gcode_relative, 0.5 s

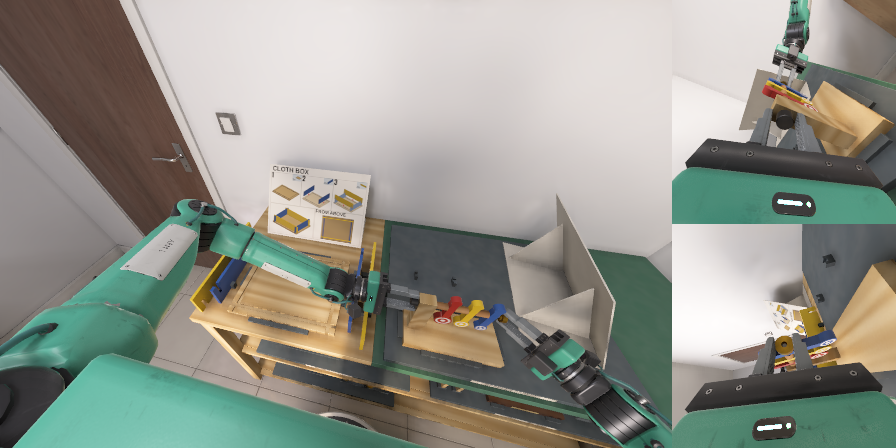R 466 -340 170, 75 66 -6, -10 1 -100, 25. L 462 -113 174, 0 -100 -2, -25 2 -97, 34. Base. Camera 135 17 721, 71 16 -68, 22 -98 0

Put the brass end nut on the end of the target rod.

T1 G91 G1 X-2.4 Y-0.4 Z2.2 A-0.3 B-0.2 C-0.5 S0.0
T2 G91 G1 X1.1 Y0.0 Z-0.4 A0.4 B63.2 C0.7 S34.5
